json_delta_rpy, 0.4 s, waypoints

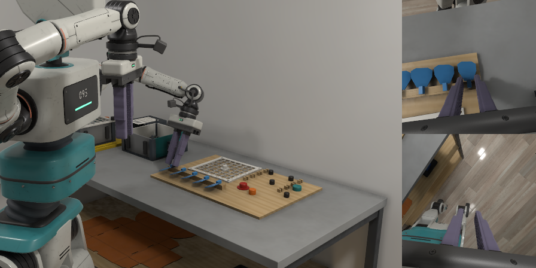R 330 -175 1189, 0 0 -100, 0 -100 0, 26. L 257 472 896, -22 -36 -91, -86 52 0, 26. Base. Camera 761 -1284 1521, -21 94 -27, 97 23 2

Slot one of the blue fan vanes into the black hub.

{"right": {"position": {"x": 0.1, "y": 0.2, "z": 0.1}}, "left": {"position": {"x": 0.0, "y": -0.1, "z": 4.1}, "grip": 0.00}, "base": {"forward": -0.3, "left": 0.0, "turn_left": 0.0}}
